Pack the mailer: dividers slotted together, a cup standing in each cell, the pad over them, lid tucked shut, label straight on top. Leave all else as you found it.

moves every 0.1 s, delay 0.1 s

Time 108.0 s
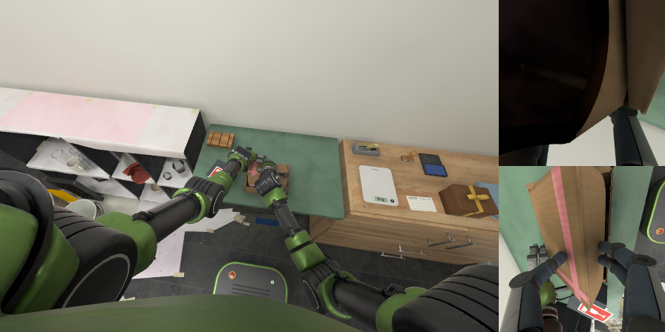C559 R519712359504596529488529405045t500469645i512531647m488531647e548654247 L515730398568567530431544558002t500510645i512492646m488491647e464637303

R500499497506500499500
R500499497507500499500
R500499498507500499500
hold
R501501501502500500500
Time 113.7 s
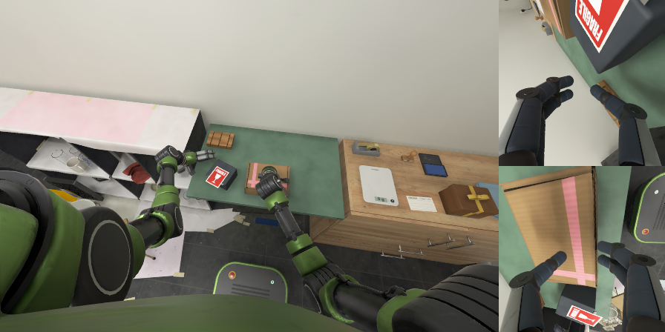C559 R519717352503598520488521403045t500468646i512531647m488531647e549655245 L447715388583539539451585518024t500521645i512479646m488480647e433648286

L467516433483496484500
L481518430481497482500
L500517434480499482500
L516516441481500482500
L524512456484501485500
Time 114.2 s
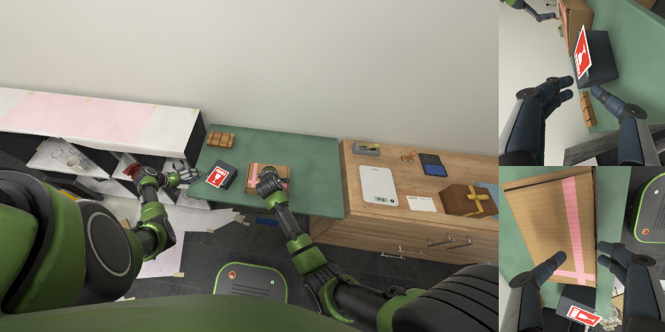C559 R519717353503598520488521403045t500468646i512531647m488531647e549655245 L435722360589527536475596491024t500521645i512479646m488480647e430651276

L524508469488501489500
L517504482492501494500
L510501491496500497500
hold
hold
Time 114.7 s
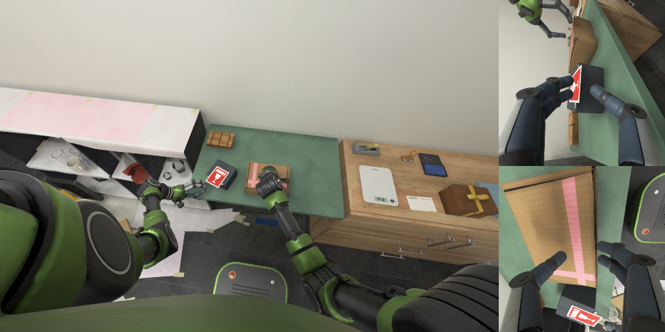C559 R519717353503598520488521403045t500468646i512531647m488531647e549655245 L442725350592520532487597478024t500521645i512479646m488480647e431652273

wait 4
R502499499
hold
hold
hold
L506500504
L513501510
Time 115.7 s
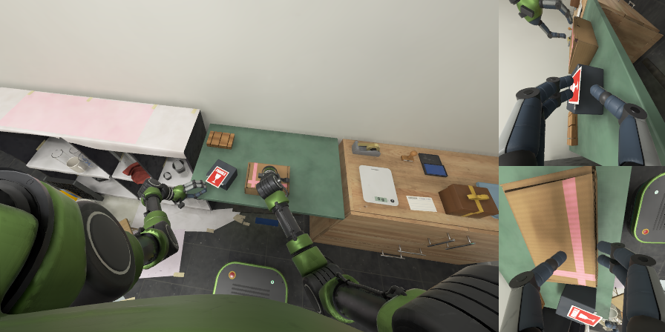C559 R519717353503598520488521403045t500468646i512531647m488531647e549655245 L442725350593520532487597478024t500521645i512479646m488480647e431652273

L518502514
L520503515
L518502514
L516502512
L511501508
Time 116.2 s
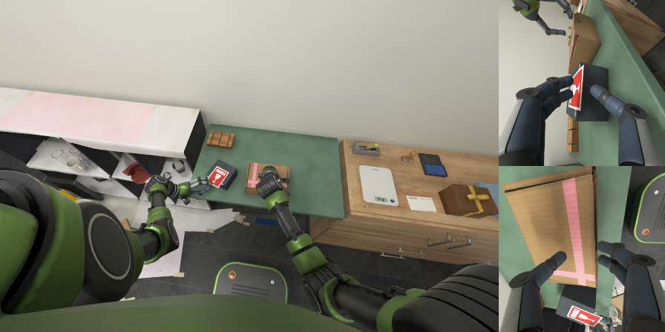C559 R519717353503598520488521403045t500468646i512531647m488531647e549655245 L449726356593520532487597478024t500521645i512479646m488480647e432650277

hold
hold
hold
hold
R500501498
R501503497
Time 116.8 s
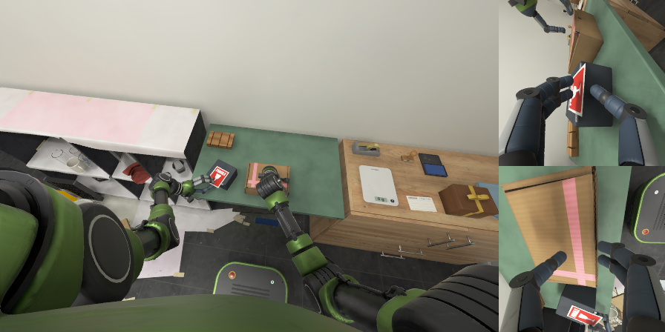C559 R519717353503598520488521403045t500468646i512531647m488531647e549655245 L451727358593520532487597478024t500521645i512479646m488480647e432650278

R501505496
R501506496
R500506495
R500506495
R500506495
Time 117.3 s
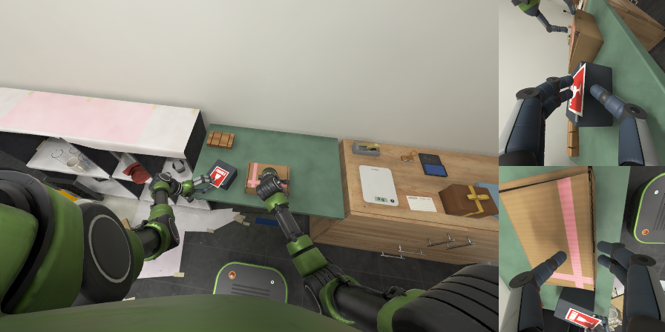C559 R519719351503598520488521403045t500468646i512531647m488531647e549655244 L451726358593520532487597478024t500521645i512479646m488480647e432650278

R501506496
R501506496
R501506496
R501507496
R500507496
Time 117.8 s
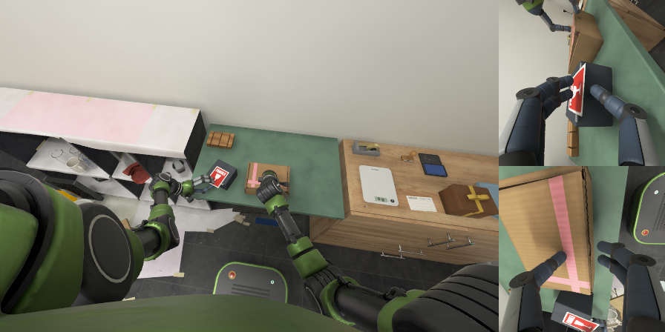C559 R519722350503598520488521403045t500468646i512531647m488531647e550655243 L451727358593520532487597478024t500521645i512479646m488480647e432650278

R500507497
R500507497
R500508497 L501499499
R500508498
R501508498
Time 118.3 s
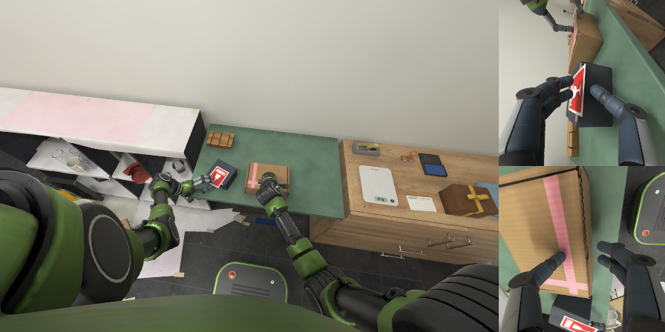C559 R519725350503598521488521403047t500467646i512531647m488531647e550655243 L451726358593520532487597478024t500521645i512479646m488480647e432650279

R501508498
Rt500502500
hold
hold
hold
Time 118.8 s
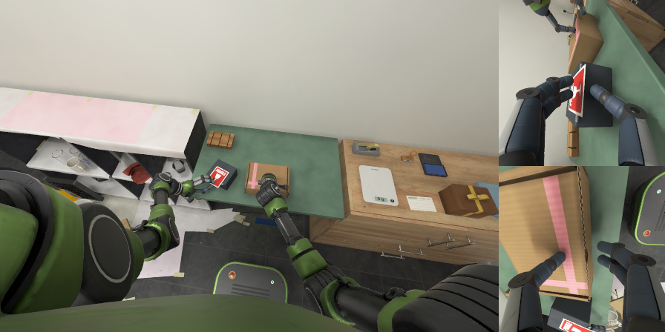C559 R519726350503598522488522403047t500467646i512531647m488531647e550655244 L451726358593520532487597478024t500521645i512479646m488480647e432650279

Lt500496500i500504500m500505500
Rt500503500
Lt500496500m500505500
Lt500496500i500504500m500505500
Lt500496501m500505500
Lt500496501i500504501m500505500
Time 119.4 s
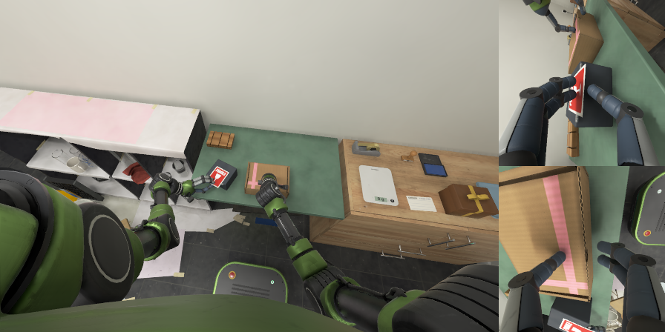C559 R519726350503598522488522403046t500467646i512531647m488531647e550655244 L451726358593520532487597478015t500517645i512484646m488486647e432650279

Rt500504500 Lt500495500i500504500m500505500
Lt500494500i500505500m500505500
Lt500494500i500505500m500506500
Lt500494500i500505500m500500499
R500500498 L501496499i500505500m500500499
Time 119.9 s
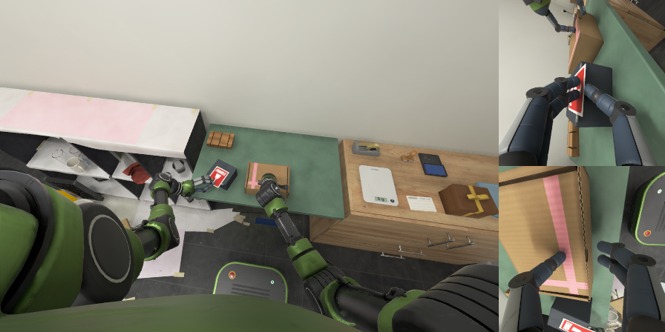C559 R519726350503598522488522403046t500467646i512531647m488531647e550655244 L451726358593520532487597478002t500509646i512490647m488491648e432650279

R500490498 L500487498t500498499i500501500m500504499
R501479500499501501500 L500476497t500495497i500503498m500509497
R502468509498507504500 L499464495t500491495i500506497m500510497
R504464518496515507500t500498500 L501457494t500488494i500508496m500510496
R505466531494524511500 L510456497498498499500t500490495i500507497m500508497
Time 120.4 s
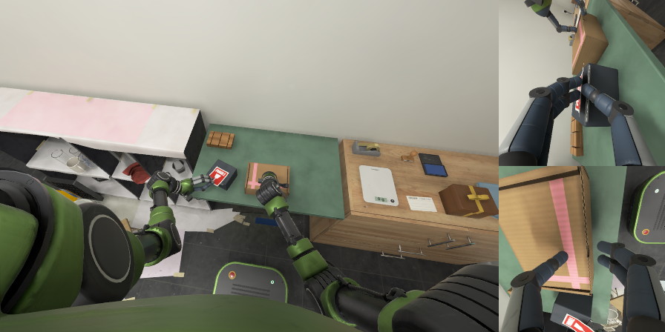C559 R519719350501598520484520403043t500471646i512531647m488531647e549655244 L450719357592520532487597477000t500507646i512492646m488493647e435652271

R506471541492531514500 L525462504496496499500t500490495i500508497
R507474547491536516500 L546474512492492499500t500490495m500508496
R507475548491538516500 L564484518490489499500i500507497m500508497
R508475546491538516500 L575491519488487499500t500493497i500505498m500506498
R508475544491538516500 L580493516488486499500t500492496i500506497m500507497
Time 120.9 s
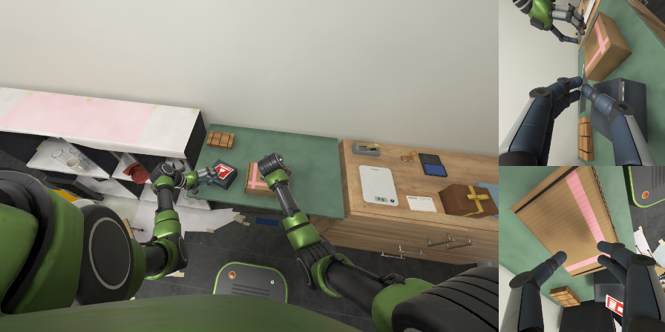C559 R521709367488599511441502419045t500468646i512531647m488531647e544649267 L465707361589523539489594468000t500506645i512493646m488494647e441654264

R507476540491538516500 L582493511489485499500t500491496i500507497m500508497
R506477537491538516500 L583493507489484499500t500490496
R505481533490538517500 L583492502490483499500
R503485528490538517500 L582491498491483498500m500508496
R500493520489538517500 L579490493492483497500
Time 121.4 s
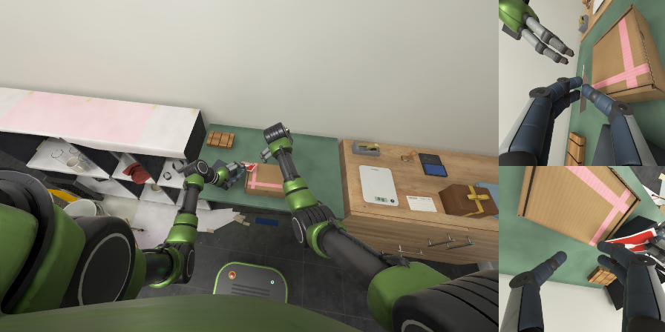C559 R523701382472596509412479457045t500468646i512531647m488531647e542639285 L494705365581530551497588453000t500506645i512493646m488493647e445655260

R496501511489537516500 L570493491494485497500
R491513499488535515500 L550502491496489498500
R488521489489532514500 L529510494
R488525484491526511500 L513511497499497499500t500491496
R489521485493518509500 Lt500494497i500505498m500506498
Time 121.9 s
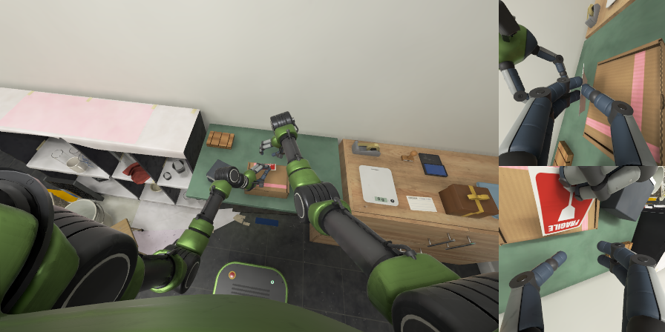C559 R519703385456589513412454512045t500468646i512531647m488531647e543631296 L519705363570532563509584447000t500506645i512493646m488494646e448655258

R493514489496510505500
hold
hold
hold
hold
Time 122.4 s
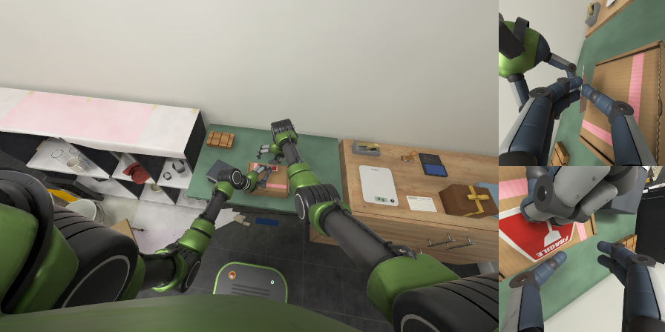C559 R517708382452587515417450525045t500468646i512531647m488531647e543631295 L520706363570532564510584446000t500506645i512493646m488494647e448655258

hold
hold
hold
R499499499
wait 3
L500504498501502503500
L500509498503503507500
L500514497504504510500
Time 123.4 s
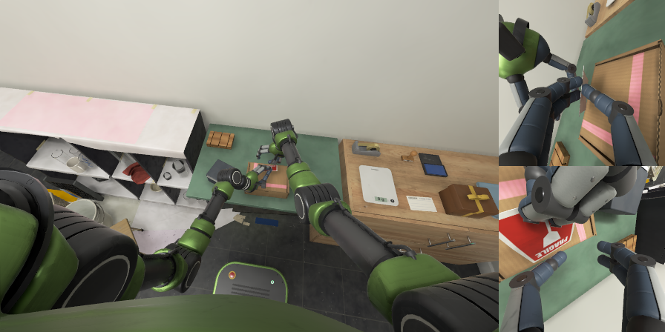C559 R517708383452587515417450525045t500468646i512531647m488531647e543631295 L520706363570533563509584446000t500506645i512493646m488494647e448655258

R500500498 L499517496504504510500
R500506494 L499518493503503507500
R499513490 L499517490502502504500
R499520487 L499517488
R499522487 L499515489
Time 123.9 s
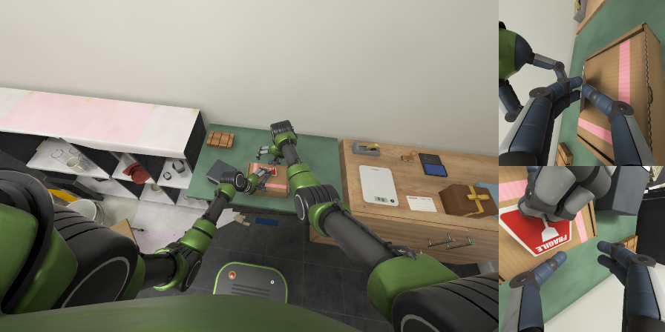C559 R517711381452587515417450525045t500468646i512531647m488531647e543632294 L519714361570537561497587450000t500506645i512493646m488494647e448655258

R499521490 L499510492
R499518493500501500500
R500515496
R500512497 L500500499
R500508498
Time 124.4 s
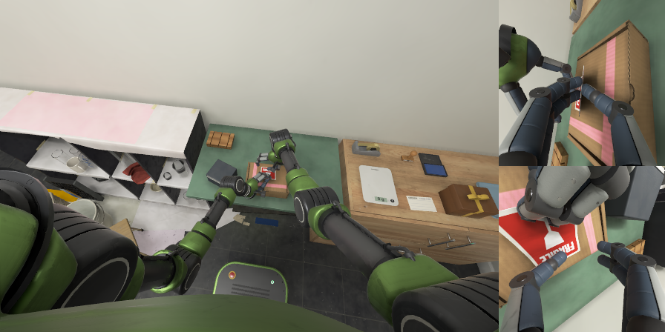C559 R517719378452587515417450526045t500468646i512531647m488531647e543632294 L519717359569537561497587450000t500506645i512493646m488494647e448655258

Rt500499500
hold
Rt500496501
Rt500495501
Rt500494501
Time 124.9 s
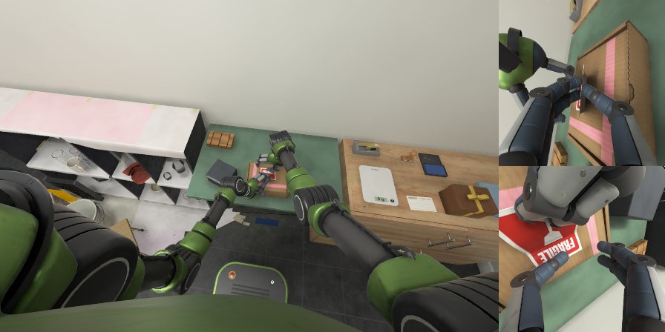C559 R517720378453587515417450526042t500471645i512531647m488531647e543632295 L519717359569537561497587450000t500507645i512493646m488494647e448655258

Rt500493501 Lt500497499i500503499m500503499
Lt500501500i500501500m500501500
Rt500492502 Lt500502500i500498500m500498500
Lt500503500i500497500m500497500
Rt500492502 Lt500504500i500495500m500495500
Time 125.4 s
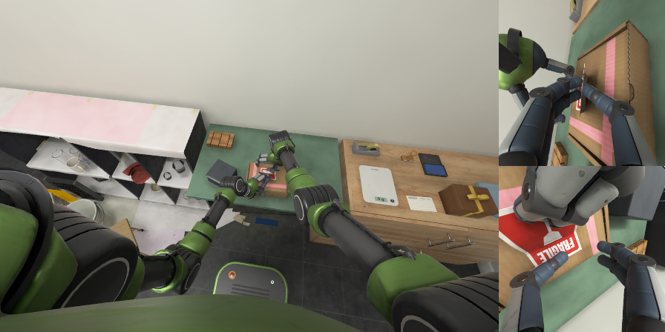C559 R516720379453587515417450526043t500471645i512531647m488531647e543631295 L519717359569537561497587451000t500508646i512492646m488493647e448655258

Rt500491501 Lt500508500i500492500m500492500
Lt500509500i500495500
Rt500490501 Lt500508500
hold
hold
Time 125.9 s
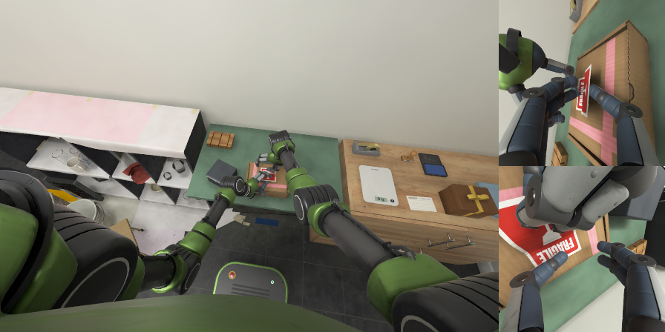C559 R516720379453587515417450526044t500470645i512531647m488531647e543631295 L519717359569537561497587450015t500518645i512485646m488485647e448655258

R501503496t500490502
R501504493t500489502
R501505491 Lt500499500
R501506488t500489501
R500506488 Lt500498500
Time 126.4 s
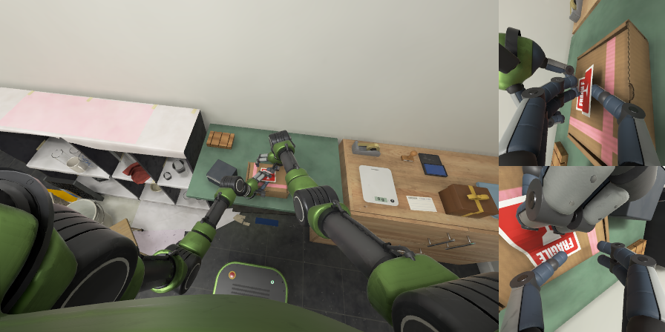C559 R516719378453587516417450525044t500469645i512531647m488531647e543633293 L519717359569537561497587450017t500519645i512485646m488485647e448655258

Rt500488501 Lt500498500
Lt500498500
hold
Rt500488501
hold
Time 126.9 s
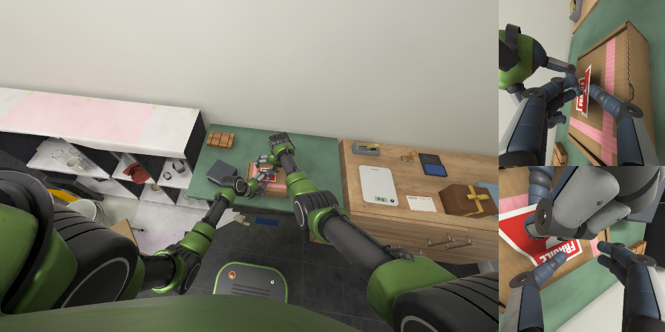C559 R516719377453587516417450525044t500469645i512531647m488531647e543634292 L519717359569537561497587450015t500517645i512485646m488485647e448655258

Rt500487502
hold
L500500497
L499500489
R501506494t500487501 L497499480
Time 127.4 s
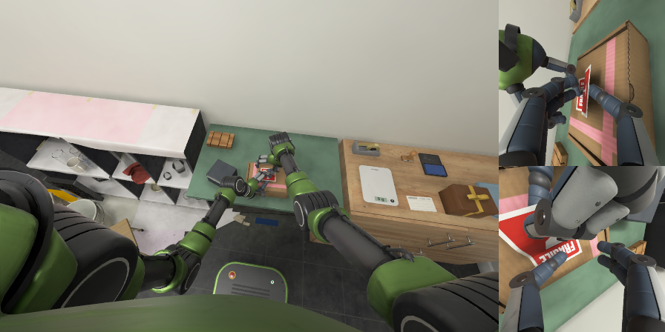C559 R516719377453587516417450525045t500469645i512531647m488531647e543634292 L519717359569537561497587451014t500517645i512485646m488485647e448655257

L491496471t500499500
R500506494 L482490467
R499505489t500486502 L466480475
R498505482 L451470487t500497499
R497505475 L441463498
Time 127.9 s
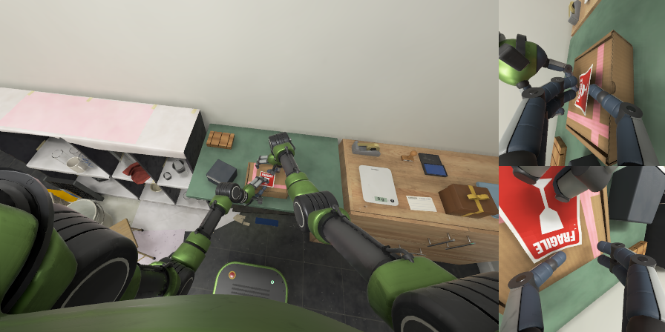C559 R516719376453587516417451525046t500467645i512531647m488531647e543635291 L514715350569538561497587451015t500517646i512485646m488485647e444655248

R497506471 L437459503
R498506470t500489501 L435458505500500500500
R498506470t500490501 L435458505
R498506470t500491501 L438460505
R497506470 L443463505
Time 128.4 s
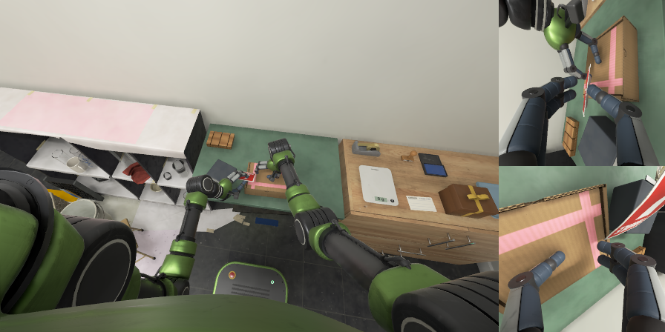C559 R515719368453587516417451525048t500466646i512531647m488531647e544642281 L489699351570538561497587450014t500516645i512485646m488485647e444655240

R497506471 L454470504
R497505473t500492501 L465477503
R498497479 L479486502t500501500
R500486485t500493501
R506473493t500494500
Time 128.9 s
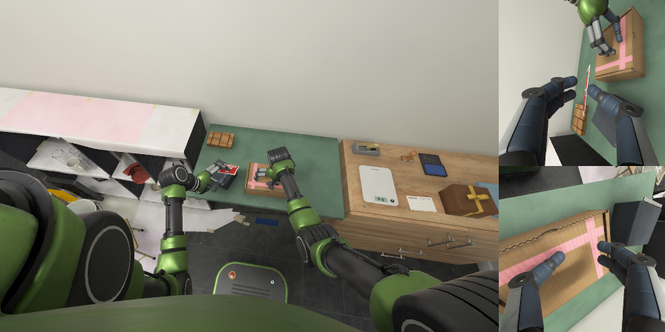C559 R514719357453587516417451525050t500463647i512531647m488531647e545648270 L471688353570538561497587450014t500516645i512485646m488485647e446655242

R515462500t500502499
R530458506t500507499
R542458510t500507499
R551460513
R554461515t500503500
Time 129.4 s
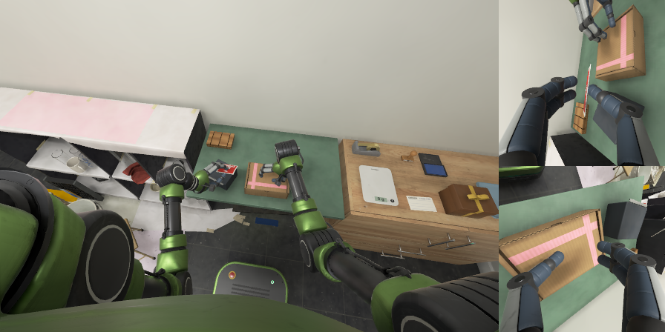C559 R522706358453587515417450526048t500465646i512531647m488531647e548648269 L470687353570538561497587450015t500517645i512485646m488485647e446655242

R552464514
R547467513t500501500
R537474509
R528480507
R517489503
